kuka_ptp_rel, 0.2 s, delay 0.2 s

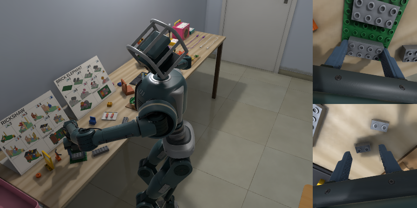R joints 109 132 -114 74 -100 77 -75, 23 -724 50, 0 -1 -100, -35 94 -1, 54. L joints 83 15 -110 75 89 -68 -14, 505 65 30, 0 1 -100, -97 -26 0, 63. Torso joints 402. Base. Camera 36 1194 1194, 1 -81 -59, -100 0 -2

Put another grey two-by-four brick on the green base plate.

L: GRIP(72.7)
